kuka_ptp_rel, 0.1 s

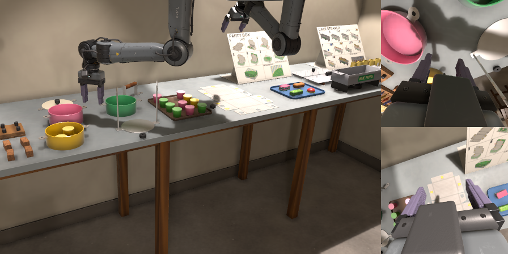R joints -4 1 -1 125 4 -86 -3, 490 -246 1138, 56 0 -83, 0 -100 0, 94. L joints -4 -5 52 97 -12 -90 -77, 265 515 913, 0 0 -100, -60 -80 0, 58. Torso joints 651. Base. Camera -1246 771 1469, 83 -39 -41, -40 -91 4

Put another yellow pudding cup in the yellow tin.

L: PTP_REL {A1 -1.00, A2 0.00, A3 -4.92, A4 0.63, A5 0.36, A6 0.27, A7 2.30}
